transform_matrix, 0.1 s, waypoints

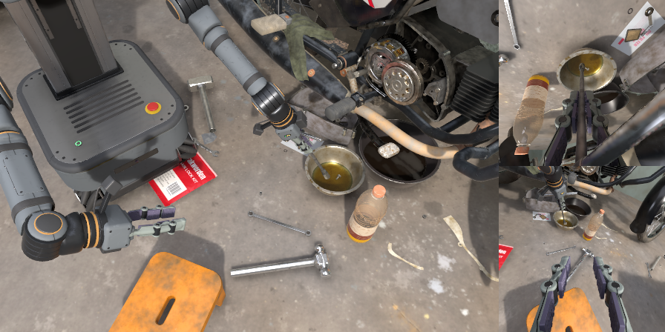R 585 -27 399, 12 86 -50, 94 6 32, 36. L 499 416 214, 25 43 -86, -79 61 8, 8. Camera 980 -93 1109, -48 31 -82, 57 82 -2
right matrix: -0.306 0.945 0.117 0.585 0.511 0.059 0.858 -0.027 0.803 0.323 -0.501 0.399; gripper: 0.036
left matrix: -0.563 -0.786 0.254 0.499 -0.660 0.613 0.433 0.416 -0.497 0.076 -0.865 0.214; gripper: 0.008

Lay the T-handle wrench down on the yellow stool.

right matrix: -0.305 0.945 0.118 0.585 0.509 0.057 0.859 -0.026 0.805 0.322 -0.499 0.399; gripper: 0.040
left matrix: -0.558 -0.789 0.256 0.507 -0.661 0.609 0.438 0.414 -0.502 0.075 -0.862 0.226; gripper: 0.000
